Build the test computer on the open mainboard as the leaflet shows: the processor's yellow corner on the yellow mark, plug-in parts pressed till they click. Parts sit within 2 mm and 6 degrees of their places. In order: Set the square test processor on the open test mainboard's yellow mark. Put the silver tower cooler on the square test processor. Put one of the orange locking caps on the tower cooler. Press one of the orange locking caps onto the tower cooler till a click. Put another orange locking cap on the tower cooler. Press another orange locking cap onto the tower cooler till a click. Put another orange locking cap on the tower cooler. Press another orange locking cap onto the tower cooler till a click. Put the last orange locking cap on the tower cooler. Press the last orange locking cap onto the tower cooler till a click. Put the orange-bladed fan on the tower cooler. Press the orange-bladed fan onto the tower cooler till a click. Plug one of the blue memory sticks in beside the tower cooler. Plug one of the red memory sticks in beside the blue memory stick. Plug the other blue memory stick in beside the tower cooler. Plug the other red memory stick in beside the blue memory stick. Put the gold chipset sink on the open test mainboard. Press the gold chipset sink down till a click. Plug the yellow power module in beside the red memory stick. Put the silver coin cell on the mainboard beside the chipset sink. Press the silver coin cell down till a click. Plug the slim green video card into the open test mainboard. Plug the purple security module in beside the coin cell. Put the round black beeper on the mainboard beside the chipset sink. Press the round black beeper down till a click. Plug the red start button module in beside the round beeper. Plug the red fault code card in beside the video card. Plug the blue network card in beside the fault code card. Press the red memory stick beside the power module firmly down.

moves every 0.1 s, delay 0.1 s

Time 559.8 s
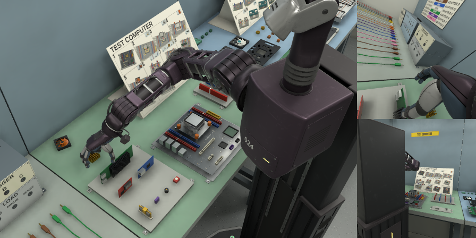C546 R436738435501599484400500491066t513500604i519579606m505579606r492534555l482533550e507689491

R458502544498541501500
R456503546498541502500e481516476
R455504547498540502500e474511473
R456506545498537502500e469507470
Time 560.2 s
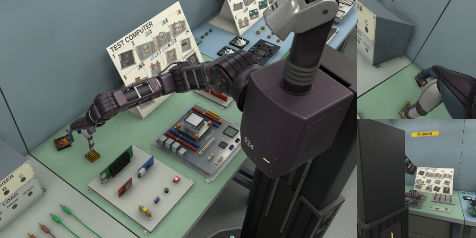C546 R420738452492598481409500542066t513500604i519579606m505579606r492534555l482533550e503697483

R460513540498532502500
R468523532499527502500
R481528518500519501500
R492527506500511501500
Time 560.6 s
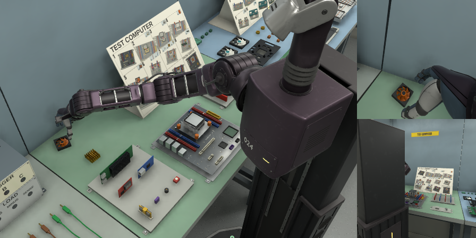C546 R402742471480597485440501580066t513500604i519579606m505579606r492534555l482533550e490698470

R499517499501505501500
hold
hold
hold
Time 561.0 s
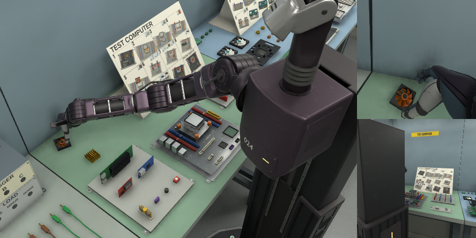C546 R398751475477597488453500588066t513500604i519579606m505579606r492534555l482533550e487700464

hold
hold
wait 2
R498508495
R494516492
